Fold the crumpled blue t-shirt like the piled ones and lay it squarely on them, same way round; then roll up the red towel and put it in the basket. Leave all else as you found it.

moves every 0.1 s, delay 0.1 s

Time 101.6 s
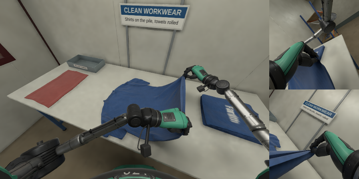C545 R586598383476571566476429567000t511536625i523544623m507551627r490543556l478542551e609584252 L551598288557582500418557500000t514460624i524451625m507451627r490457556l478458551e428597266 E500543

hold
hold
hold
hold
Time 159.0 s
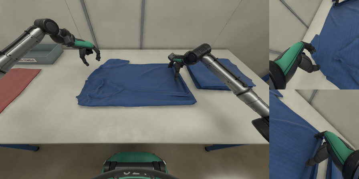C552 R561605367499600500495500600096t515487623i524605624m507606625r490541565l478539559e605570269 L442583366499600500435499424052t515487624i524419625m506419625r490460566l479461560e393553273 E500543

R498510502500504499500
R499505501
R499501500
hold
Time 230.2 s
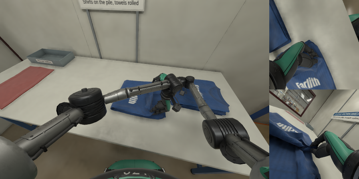C547 R536624375441577524429436529000t515535624i524549625m507550626r490543556l478542551e577586279 L529624319433574500426433500000t513464625i524450626m506448624r490457556l478458551e465566294 E500543

R502502499499500496500 L503501499500501496500e495496503
R502502500498500496500 L504502499500501495500e495497503
R502502500498500496500 L505503498500501495500e495498503
R502502500498500496500 L505502498500501495500e496498502
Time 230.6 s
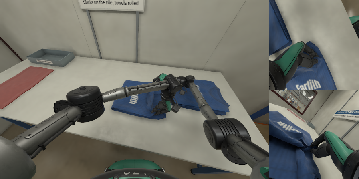C547 R537625374444580522426440530000t515535624i524549625m507550626r490543556l478542551e577586279 L530625319437578501422437501000t513464625i524450626m506448625r490457556l478458551e463565295 E500543

R502502499498500496500 L505502499500501495500e496498502
R501501499498500496500 L504502499500501495500
R501502499498500495500 L503503499500501495500
R501501500498500495500 L503502499500500495500
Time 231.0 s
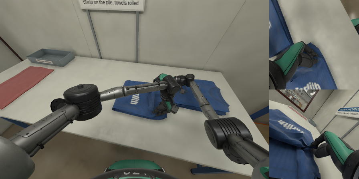C547 R538626374449584520422446532000t515535624i524549625m507550626r490543556l478542551e578586279 L533626318443582502418443502000t513464625i524450626m506448625r490457556l478458551e461564296 E500543

R501501500498500495500 L502502499499500495500
R501501500498500495500 L502502499499500495500
R501501500499500495500 L502502499500500495500
R501502500498500495500 L502502499500500495500
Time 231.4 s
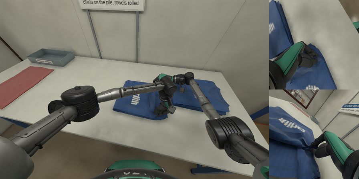C547 R539627374456588517418452533000t515535624i524549625m507550626r490543556l478542551e579585279 L534627318449586502414449503000t513464625i524450626m506448625r490457556l478458551e458566295 E500543

R501502500498500495500 L502502499500500495500e494498502
R500501500498500496500 L502502500500500496500
R500501500499500496500 L502501500500500497500
R500501500499500497500 L501502499500500497500
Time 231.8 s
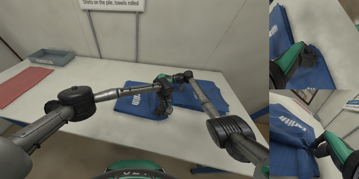C547 R539628374462591515415459534000t515535624i524549625m507550626r490543556l478542551e580584280 L535629318455589502411455503000t513464625i524450626m506448625r490457556l478458551e456566296 E500543

R500500500499500498500 L501501499500500498500
hold
hold
hold
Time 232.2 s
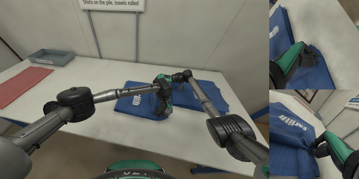C547 R539628374465593514414462534000t515535624i524549625m507550626r490543556l478542551e580584280 L536629318458591502409458503000t514464625i524450626m506448625r490457556l478458551e455567295 E500543

hold
Rt506539479i493481490m497481487r500500501 L500499500t507459478i494519491m499516490r500500501l500500501
Rt503521491i499499499m499495494r500500503l501499503 Lt504479491i498505497m500503496r500501502l500500503
R501499499t501497500i500514501m500513499r500498508l501498507 L500498500t502504499i500487501m500488500r500501505l501502506
Rt500488501i500520501m499519500r500499506l500499505 Lt502513500i500486499m500483501r500502505l501502507
R501499500t500484501i499520500m499518500r500499503l500499502 L500498500t502517500i499482499m500484501l500501503
R500499500t500489501i499511499m500510500r500500502l500500502 Lm500491501r500500502l500500502
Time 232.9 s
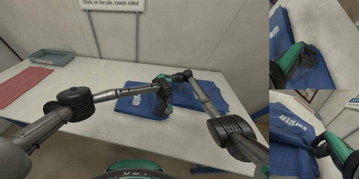C547 R539628374465593514414462534013t515533624i524561626m507562625r490541563l479540557e580584280 L536629318458591502409458503013t515466624i524440626m506437625r490458561l479460556e455567295 E500543

R500498500t500496500i500502499m500502500 L500498500t500504500i500495500m500498500r500500502l500500501
Rt500501500r500500502l500500502 Lt499499500
Rt500501500i500499500 L500498500r500500502l501500501
R500499500m500499500r500499501l500499501 Lr500500502
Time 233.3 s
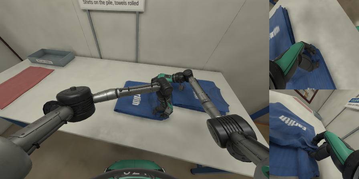C547 R540628374465593514414462534032t515523624i524570625m506571625r490541565l479540559e580584280 L536628318458591502409458503033t515478624i524430625m506429625r490459563l478460558e455566296 E500543

Ll501501501
Lr500501501
Lr500501501
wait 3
R500494499499501498500t500497500i500503500m500503500 L500494500500500497500t500504500i500496500m500497500
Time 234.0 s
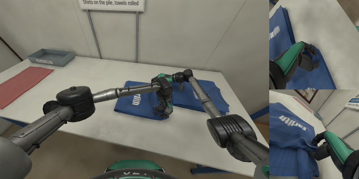C547 R540627374465593514414462534031t515524625i524570625m506570625r490540566l478539560e580584280 L536628318458591502409458503031t515476624i524430625m506429625r490460566l479461560e455566296 E500543

R500489499499502497500t500492500i500508500m500508500 L500488500500500495500t500509500i500491500m500491500
R501484499498502495500t500490500i500509500m500510500 L498483499500500493500t500510500i500491500m500491500
R501481499497503494500i500507500 L495480499499499491500i500494500
R500479499497505494500 L489478500499498491500
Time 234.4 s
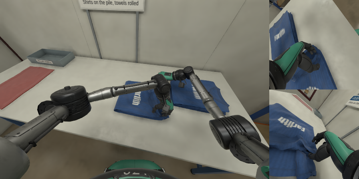C547 R540623374471595512413468538048t515515625i524578625m506579625r490540566l478539560e582584279 L535623318466594502406466503049t515485624i524421625m506421625r490460566l479461560e451566296 E500543

R500481497497507495500 L483479500500497491500
R500485495497508495500 L476482500500496493500
R500488495497510496500 L470485501500495494500
R499490495497511497500 L466488501500494495500
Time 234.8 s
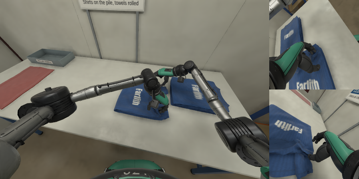C547 R541615372480597511415477548052t515513625i524580625m506581625r490540566l478539560e586583277 L528614318477597500403477498052t515487624i524420625m506420625r490460566l479461560e437567295 E500543

R499492494497511497500 L463489501500493496500e459497490
R499493494497511497500 L462489501501493497500e459494488
R500493494497511497500 L462489501500493497500
R500493494497512497500 L462489501500494496500
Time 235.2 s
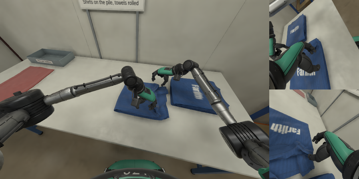C547 R541612370486599509424483563052t515513625i524580625m506581625r490540566l478539560e589585274 L512610318484599500402484488052t515487624i524420625m506420625r490460566l479461560e419566291 E500543

R499493494497512497500 L462490501500494496500
R499493494497511497500e506499497 L462490501500493497500
R499493494497511497500 L462489501500493497500
R500493494497512497500 L462489501500494496500
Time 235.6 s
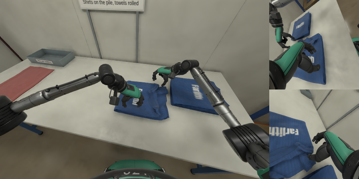C547 R541609367491599507435489576052t515513625i524580625m506581625r490540566l478539560e591585272 L496605318490599499403490478052t515487624i524420625m506420625r490460566l479461560e403563282 E500543

R499493494497512497500 L462489501501494496500
R499493494497511497500 L461490501501493497500
R499492494497511497500 L462490501500493497500
R500493495497510498500 L466490501500494496500
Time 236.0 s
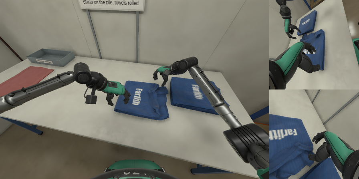C547 R541606364497600504449495586052t515513625i524580625m506581625r490540566l478539560e592585271 L480600319496600500405496468052t515487624i524420625m506420625r490460566l479461560e390558270 E500543

R500495496497509498500 L471491501500495497500
R500496497498507498500 L478494500500496498500
R500497498499505499500 L485496501500497499500
L492498500
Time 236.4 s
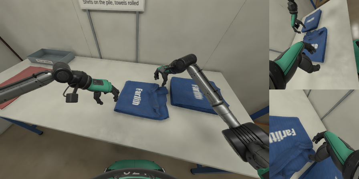C547 R541604363499600500460499592052t515513625i524580625m506581625r490540566l478539560e591585272 L468597319500600500408500462052t515487624i524420625m506420625r490460566l479461560e382553259 E500543

R500499499
L500500500
R500500500
Rt500498500i500502500m500502500
R498502498500501499500t500492500i500508500m500508500
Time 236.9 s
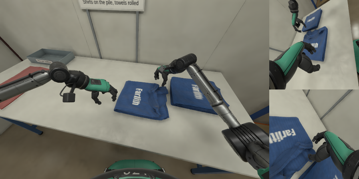C547 R541604362499600500461500592052t515513625i524580625m506581625r490540566l478539560e591585272 L467597319500600500408500461052t515487624i524420625m506420625r490460566l479461560e381551257 E500543

R495504496500502499500t500487500i500513500m500513500
R493507495500504500500t500483500i500515500m500516500
R491509494500505500500t500483499i500514500m500517500
R489511492500506500500t500488498i500510499m500513500
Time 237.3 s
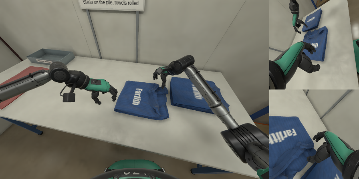C547 R539606361500600500464500593078t515500625i524594626m506594626r490540566l478539560e590586271 L467597319500600500408500461052t515487624i524420625m506420625r490460566l479461560e381552257 E500543

R488512491500506500500i500507499
R488513491500506500500
R488512491500507500500
R488512491500507500500t500499500
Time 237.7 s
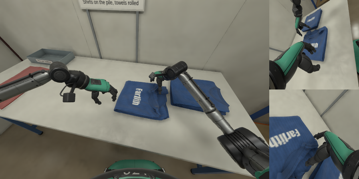C547 R534611358500600500473500596096t515489623i524605625m506606626r490540566l478539560e588589269 L467597319500600500408500461052t515487624i524420625m506420625r490460566l479461560e381552257 E500543

R487512491500506499500
R488513492500506499500
R490514493500506500500
R492516493500505500500
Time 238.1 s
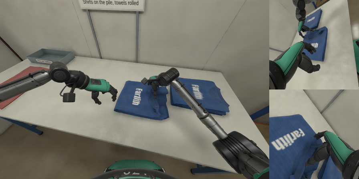C547 R529616354501600500482500598096t515487623i524606624m506606626r490540566l478539560e584592266 L467597319500600500408500461052t515487624i524420625m506420625r490460566l479461560e381552257 E500543

R493517494500503500500
R495516495500502500500
R496514496
R497510498500501500500
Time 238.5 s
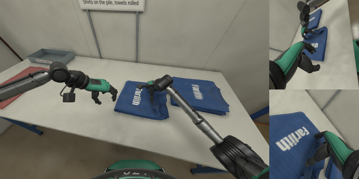C547 R526623351500600500488500599096t515488623i524606624m506606626r490540566l478539560e582595263 L467597319500600500408500461052t515487624i524420625m506420625r490460566l479461560e381552257 E500543

R498507498500501500500
hold
hold
R500500500
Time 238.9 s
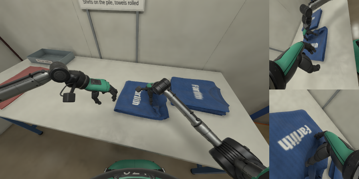C547 R525627350500600500489500599096t515488623i524606624m506607626r490540566l478539560e581596262 L467597319500600500408500461052t515487624i524420625m506420625r490460566l479461560e381551257 E500543

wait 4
R500502500
R500505500
R500507500
R500507500
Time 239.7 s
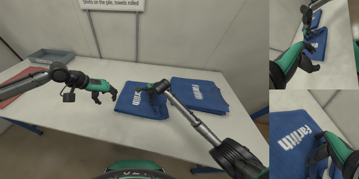C547 R525628350501600500489500599096t515488623i524606624m506607626r490540566l478539560e581596262 L467597319500600500408500461052t515487624i524420625m506420625r490460566l479461560e381552257 E500543

R500507500
R500506500
R500503500500501501500
hold
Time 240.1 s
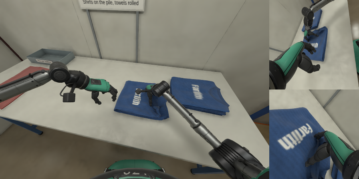C547 R525631350501600500489500599096t515488623i524606624m506607625r490540566l478539560e581597261 L467597319500600500408500461052t515487624i524420625m506420625r490460566l479461560e381552257 E500543

R501500500500500500500m500499500
hold
hold
R501500500
R502498499
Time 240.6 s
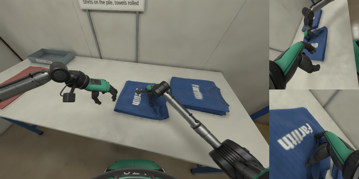C547 R525631351500600500490500599096t515487623i524606624m506607625r490540566l478539560e581597261 L467597319500600500408500461052t515487624i524420625m506420625r490460566l479461560e381552257 E500543

R504497499
R505497499
R507498498
R508499498
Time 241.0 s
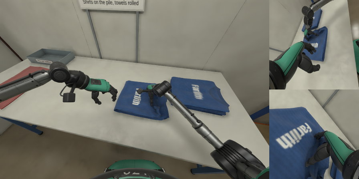C547 R526630350500600500490500599096t515488623i524606624m507606625r490540566l478539560e582597261 L467597319500600500408500461052t515487624i524420625m506420625r490460566l479461560e381552257 E500543

R509500498
R509500498
R509499498
R509499498
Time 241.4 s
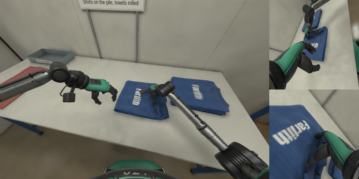C547 R530630349500600500490500599096t515488623i524606624m507606625r490540566l478539560e585596259 L467597319500600500408500461052t515487624i524420625m506420625r490460566l479461560e381552257 E500543

R509500498
R509500498
R509500498
R509500498
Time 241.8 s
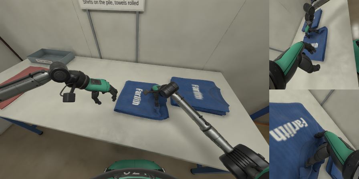C547 R534630348500600500490500599096t515488623i524606624m506606625r490540566l478539560e587596257 L467597319500600500408500461052t515487624i524420625m506420625r490460566l479461560e381552257 E500543

R508500498
R508500498
R508500498
R507500499
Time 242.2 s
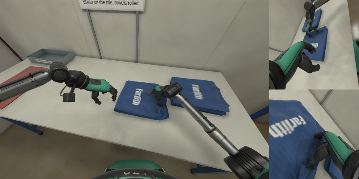C547 R538630348500600500490500599096t515488623i524606624m506606625r490540566l478539560e590595255 L467597319500600500408500461052t515487624i524420625m506420625r490460566l479461560e381552257 E500543

R505500499
R504500499
hold
hold
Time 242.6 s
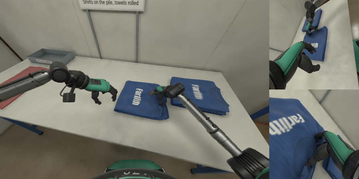C547 R540630347500600500490500599096t515488623i524606624m506606625r490540566l478539560e592595254 L467597319500600500408500461052t515487624i524420625m506420625r490460566l479461560e381552257 E500543

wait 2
R500499500
R501499500
R503500499
R506501498
R508501497500501500500
R510501497500502499500e509497496
